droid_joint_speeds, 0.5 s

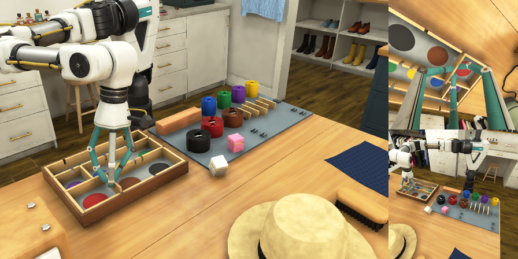R joints 96 88 -89 93 -101 96 -70, 427 -579 48, -3 -19 -98, -26 -95 19, 9, tips 0 -3 198, 12 8 199, -12 8 200. Torso joints 335. Base. Camera 937 -999 543, -47 73 -49, 84 54 -1

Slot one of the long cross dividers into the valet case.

[-0.04, -0.03, -0.02, -0.05, 0.01, -0.03, -0.01, 0.93, 0.000, 0.000, 0.000, 0.000, 0.000, 0.000, 0.000, 0.000, 0.000, 0.000, 0.000, 0.000, 0.000]
